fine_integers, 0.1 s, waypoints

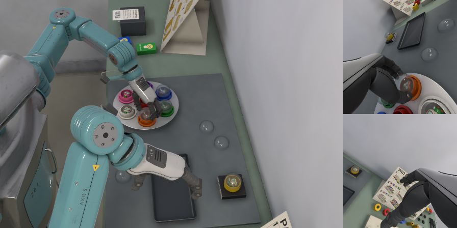R 541 -171 1231, 0 0 -100, 100 0 0, 96, tips 15 -12 123, 21 106 124, 4 106 125. L 434 307 913, 0 0 -100, -82 57 0, 46, tips 15 -16 124, 21 -77 125, 4 -77 126. Base. Camera 581 -563 1896, -5 66 -75, 100 6 0
54118,-17119,123062,-22211,-22201,-52,9600,1503,-1200,12308,2121,10562,12425,404,10632,12533,43438,30698,91279,-14491,27860,-10,4568,1519,-1639,12438,2131,-7711,12522,371,-7703,12559,0,0,0

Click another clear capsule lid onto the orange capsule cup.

54025,-17102,123122,-22214,-22209,2,9600,1500,-1198,12309,2123,10560,12426,403,10630,12534,43450,30695,90887,-14467,27895,31,3099,1545,-2311,12366,2089,-7270,12541,379,-7454,12517,-3,54,2
